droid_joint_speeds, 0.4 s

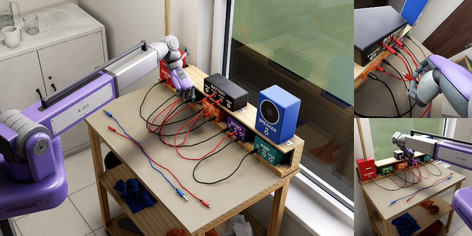R joints -34 92 197 -32 -99 103, 662 291 1000, 0 8 -100, 30 -95 -7, 0, tips 17 38 104, 19 56 103, 7 33 70, -8 29 64, -17 31 57. Torso joints 683. Base. Camera 200 -1151 2053, 22 76 -61, 96 -28 0

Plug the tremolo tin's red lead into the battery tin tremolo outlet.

[0.01, -0.02, 0.017, 0.00, 0.04, -0.03, 1.00, 0.000, 0.000, 0.000, 0.000, 0.000, 0.000, 0.000, 0.000, 0.000, 0.000, 0.000, 0.000, 0.000, 0.000, 0.000, 0.000, 0.000, 0.000, 0.000]
